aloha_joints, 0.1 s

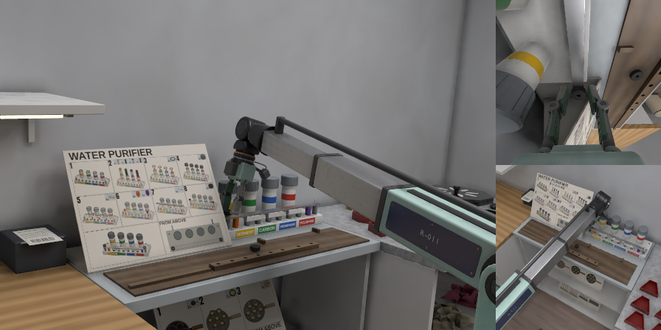R joints 7 99 213 213 16 -100 -95, 918 -51 92, 0 27 -96, -100 -1 0, 34. Torso joints 546. Base. Camera -327 943 495, 75 -64 -17, -64 -77 6
[0.129, 1.723, 0.213, 0.213, 0.277, -1.752, -1.663, 0.35, 0.546, 0.000, 0.000, 0.000]

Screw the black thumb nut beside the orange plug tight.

[0.109, 1.717, 0.232, 0.232, 0.218, -1.899, -2.239, 0.35, 0.546, 0.000, 0.000, 0.000]
